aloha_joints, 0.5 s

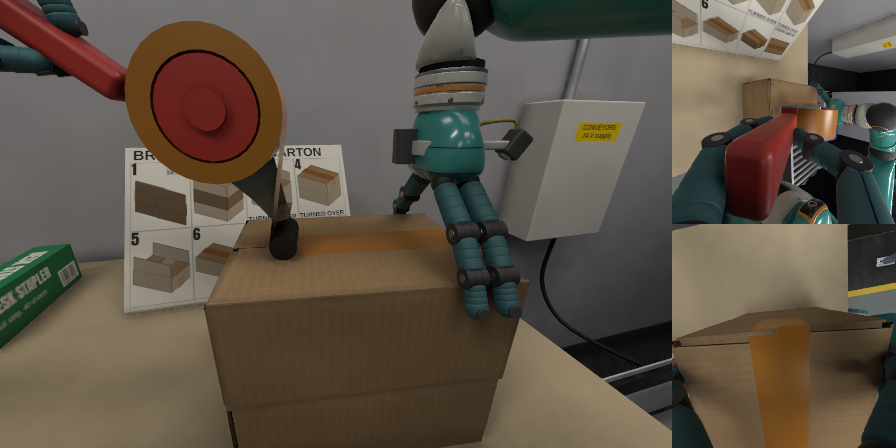R joints 84 45 -66 98 -94 94 62, 457 -103 168, 0 -2 -100, -99 -12 1, 126, tips 0 -101 127, 12 100 130, -12 99 131. L joints 102 98 -80 120 -50 52 -43, 418 201 361, 27 -62 -74, 8 -75 66, 15, tips 0 15 143, 12 -18 148, -12 -16 148. Torso joints 483. Base. Head 0 20. Camera 201 0 300, 94 0 -34, 0 -100 0
[1.781, 1.716, -1.394, 2.089, -0.873, 0.910, -0.743, 0.12, 0.000, 0.015, 0.143, 0.012, -0.018, 0.148, -0.012, -0.016, 0.148, 1.461, 0.787, -1.148, 1.702, -1.643, 1.641, 1.083, 1.00, 0.000, -0.101, 0.127, 0.012, 0.100, 0.130, -0.012, 0.099, 0.131, 0.483, 0.000, 0.000, 0.000, -0.001, 0.350]

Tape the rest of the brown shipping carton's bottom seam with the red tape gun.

[1.746, 1.794, -1.387, 2.047, -0.836, 1.005, -0.866, 0.00, 0.000, -0.008, 0.132, 0.012, 0.002, 0.140, -0.012, 0.003, 0.139, 1.463, 0.786, -1.149, 1.707, -1.652, 1.637, 1.088, 1.00, 0.000, -0.098, 0.129, 0.012, 0.097, 0.132, -0.012, 0.093, 0.135, 0.483, 0.000, 0.000, 0.000, -0.001, 0.350]
